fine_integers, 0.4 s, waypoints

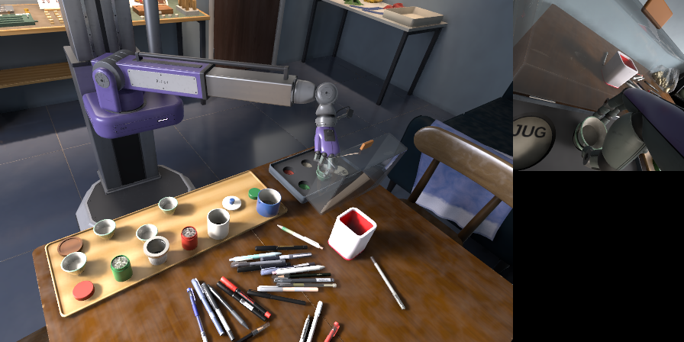R 716 449 59, 0 0 -100, 90 -44 0, 44, tips 15 18 121, 24 78 123, 6 76 123, -8 29 64, -17 31 57. Base. Camera 1216 -217 682, -61 47 -64, 54 84 10
71626,44862,5902,-26652,-16583,46,4377,1531,1848,12146,2369,7804,12310,631,7647,12297,-759,2881,6433,-1655,3078,5651,0,0,0

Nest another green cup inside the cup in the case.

71605,44904,5221,-26651,-16579,37,2881,1548,3094,11904,2329,7282,12239,617,6740,12098,-789,2912,6264,-1587,3077,5728,-9,6,-5
